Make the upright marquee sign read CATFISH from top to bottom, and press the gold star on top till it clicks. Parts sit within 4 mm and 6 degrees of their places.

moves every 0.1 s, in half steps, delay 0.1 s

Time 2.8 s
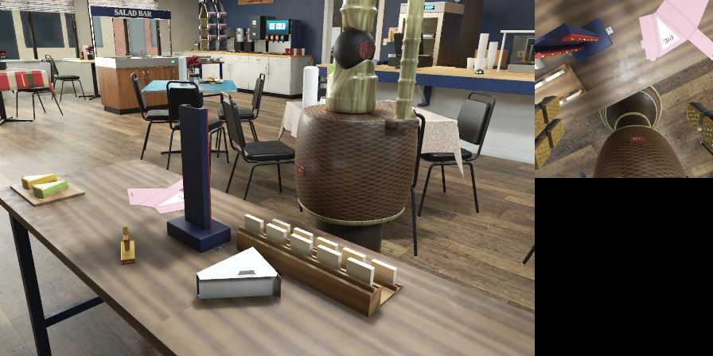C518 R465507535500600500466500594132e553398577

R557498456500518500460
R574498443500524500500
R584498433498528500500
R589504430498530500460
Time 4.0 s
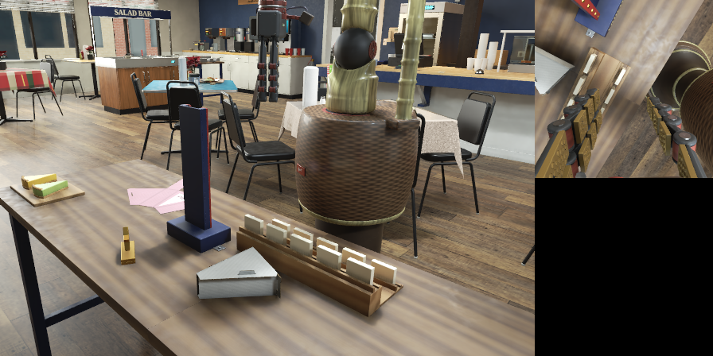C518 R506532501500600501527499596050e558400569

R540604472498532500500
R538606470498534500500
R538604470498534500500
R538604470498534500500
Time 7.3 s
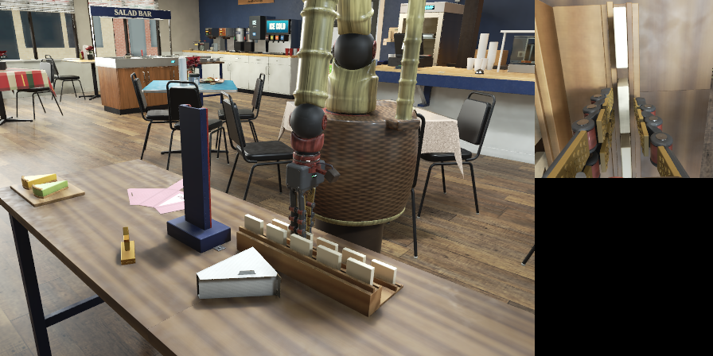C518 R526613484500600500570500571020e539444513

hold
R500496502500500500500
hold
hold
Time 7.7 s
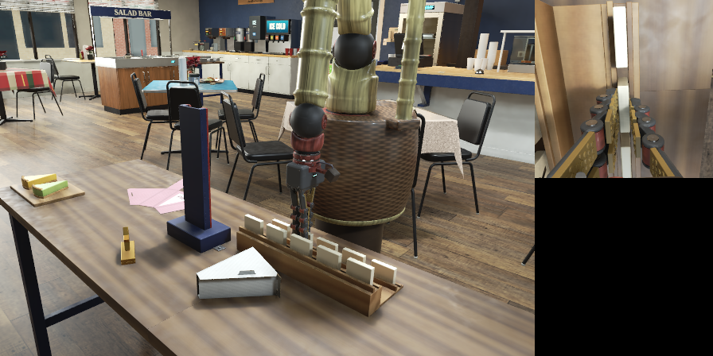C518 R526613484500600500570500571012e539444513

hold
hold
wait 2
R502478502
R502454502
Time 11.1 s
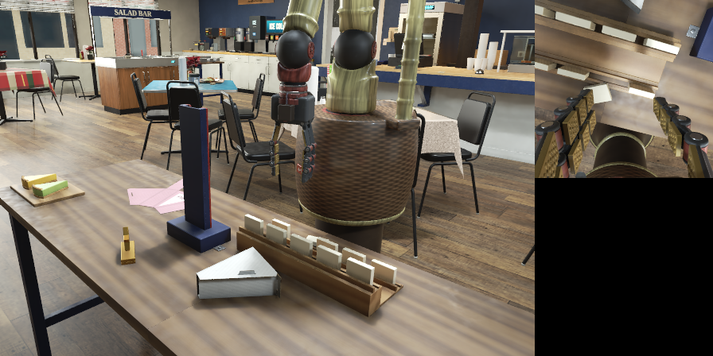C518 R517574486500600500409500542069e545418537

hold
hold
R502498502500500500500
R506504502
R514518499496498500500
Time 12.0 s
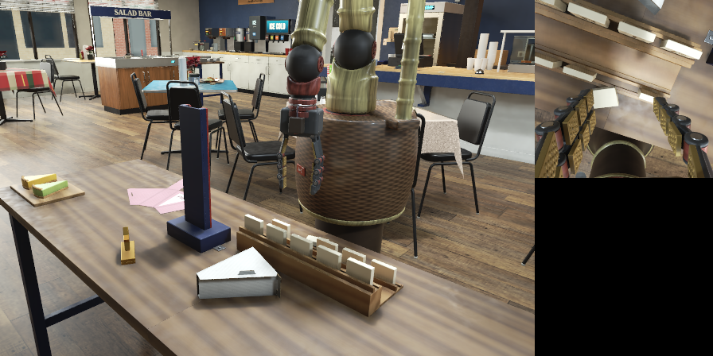C518 R524584484499600495408501538069e546421533

R553576513483492509500
R551570523485492511500
R544560533487490511500
R536548534489492513500
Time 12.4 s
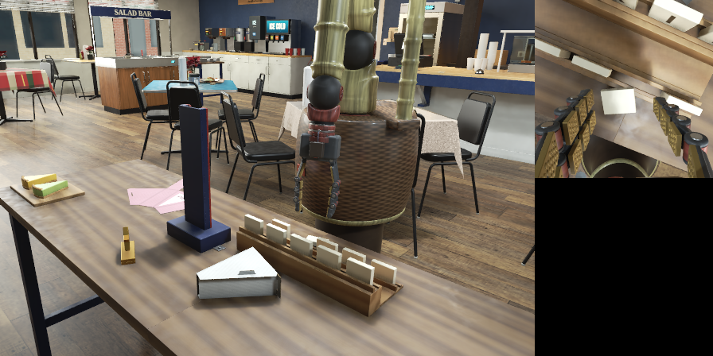C518 R534599487494599485405499532069e548429525

R526536534491494513500
R518522525493494510500
R511512521495496508500
R503504512
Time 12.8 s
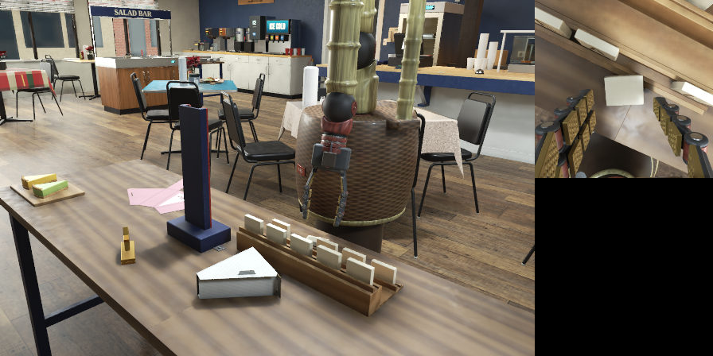C518 R539607493486597479404493528069e551435518

hold
hold
hold
hold
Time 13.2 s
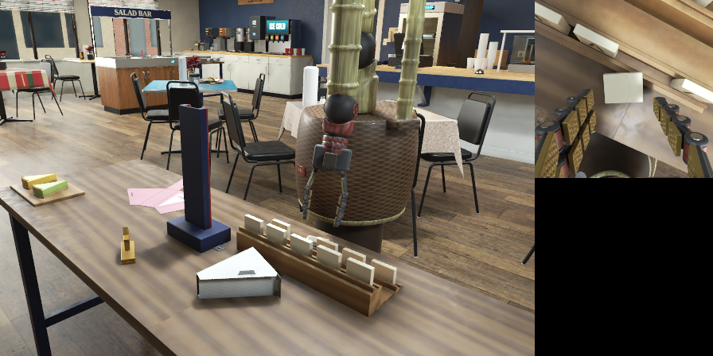C518 R539607494485597478404492528069e551436517

R502500502
R500504502
R500508502
R500510502
R500510500
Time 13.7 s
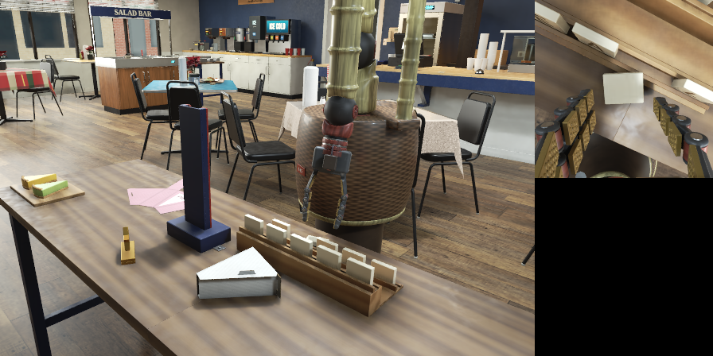C518 R539608494485597478404492528069e551437516

R500508500
R498508500
R498508502
R500508502
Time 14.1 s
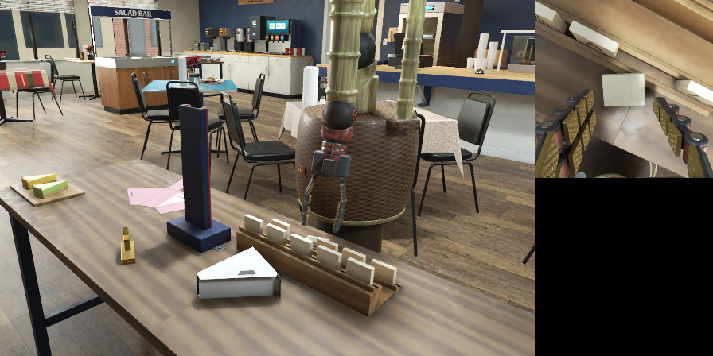C518 R539611493485597478404492528069e550440514

R500508500
R500508500
R498508498
R498508500
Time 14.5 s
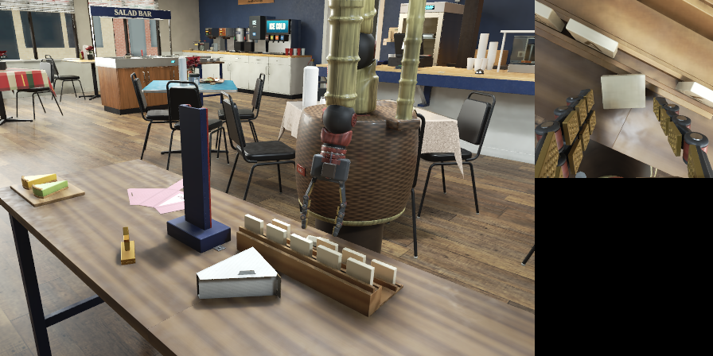C518 R538614493485597478404492528069e550442513

R500508500
R500508502
R500508500
R498508500
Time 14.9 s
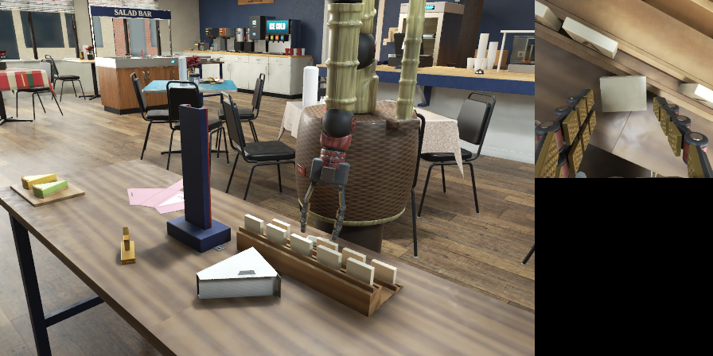C518 R538616492485597479404492528069e549445511

R498508498
R500506500
R500504500
R500504500
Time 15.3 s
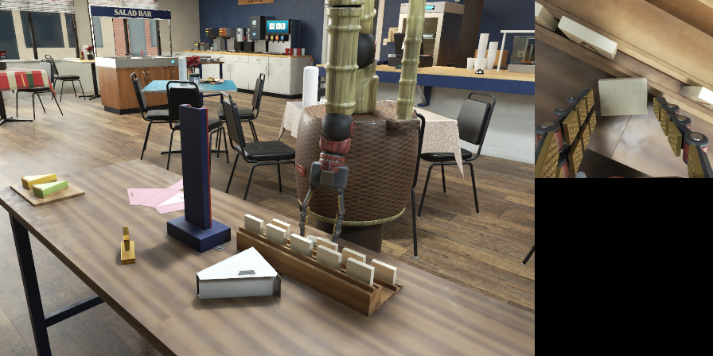C518 R538618492485597479404492528069e548447510

R500504500
R500504502
R500502500
R500504500
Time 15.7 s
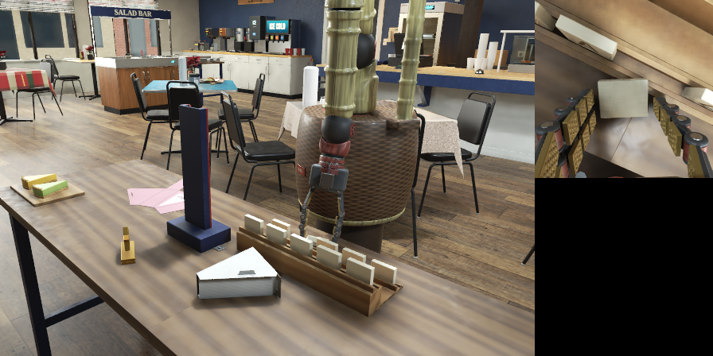C518 R537620491485597478404492528069e548448509

R500496502
R500496502
hold
hold
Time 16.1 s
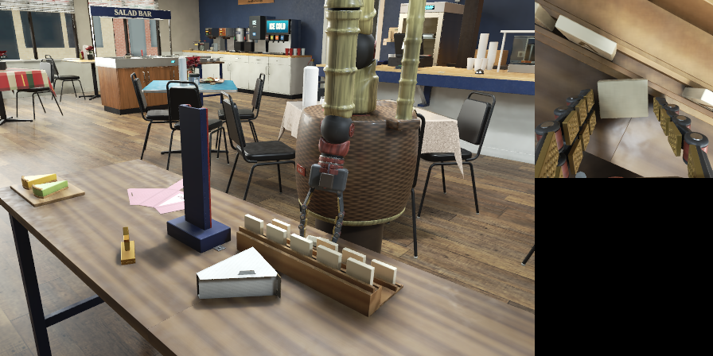C518 R537620491486597479404492528069e548448509

hold
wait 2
R502496504500500500460
R502494504500500500460
R500496502500500500460
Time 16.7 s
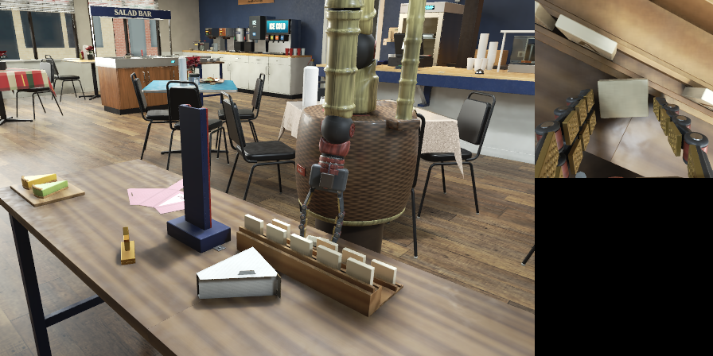C518 R537620492485597479404492528069e548448509

R500496500
hold
R502496502500500500460
R502498502500500500460
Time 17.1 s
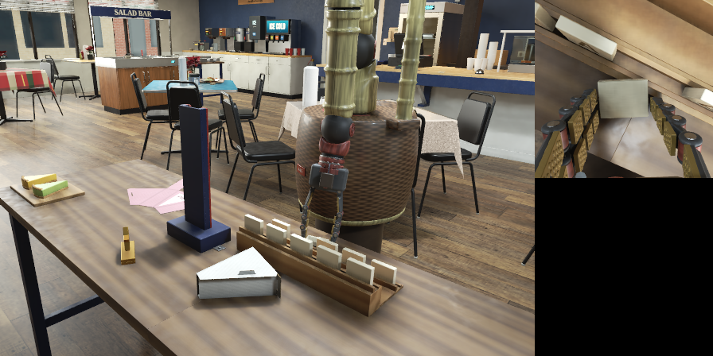C518 R537619491485597479404492528058e548448509

R502498502500500500460
R500498502498500500490
R500498502498500500490
R500496502500500500490
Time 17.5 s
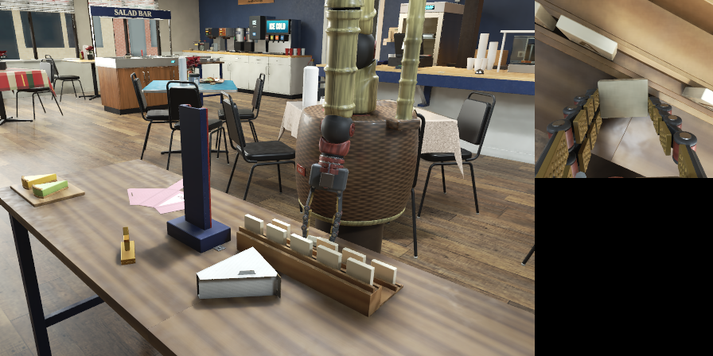C518 R537619491486597478404492528055e548448509

R502486504
R505472508
R509452513
R511436517
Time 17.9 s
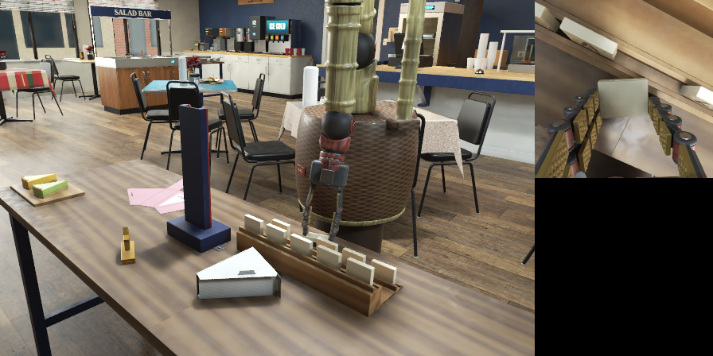C518 R538616492486597479404492528055e549446511

R511432517
R509440515
R505462508
hold
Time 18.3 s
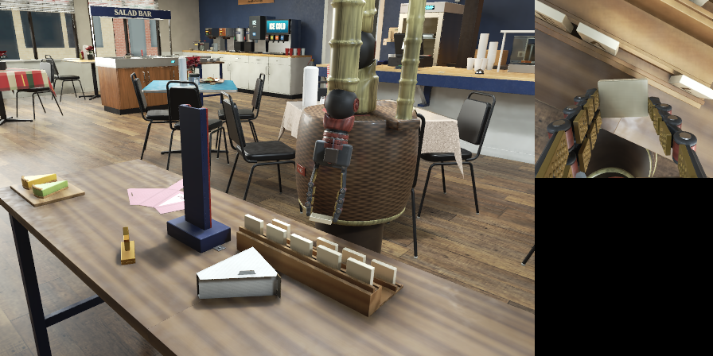C518 R540605495486597478404492528055e552434519

hold
hold
hold
R500496506
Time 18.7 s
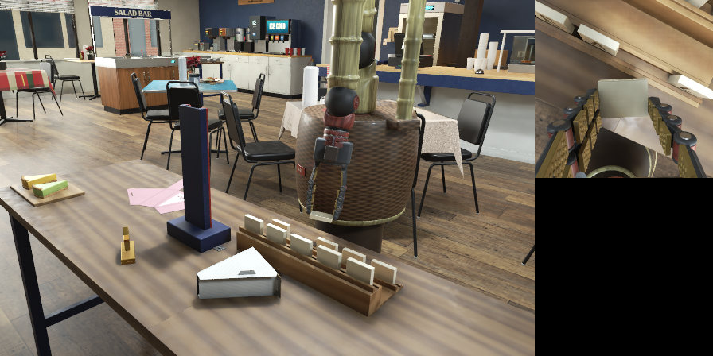C518 R540603495486597479404492528055e552432520

R492496507500502500500
R481498509502506498500
R469500512506510496500
R461500516508514495500
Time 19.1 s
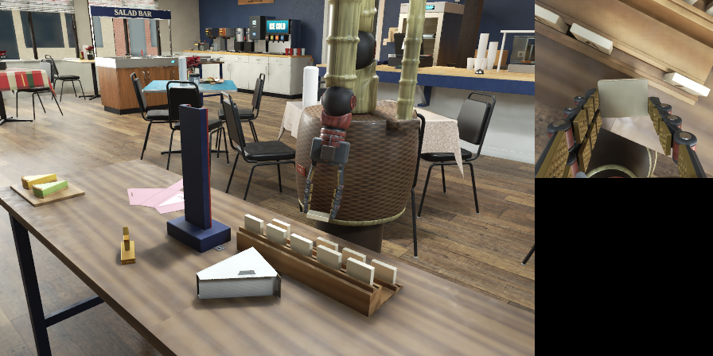C518 R537603496486597480405493531055e551432521

R453500521508516493500
R448498527509518491500
R442496532509518489500
R438496536509520489500
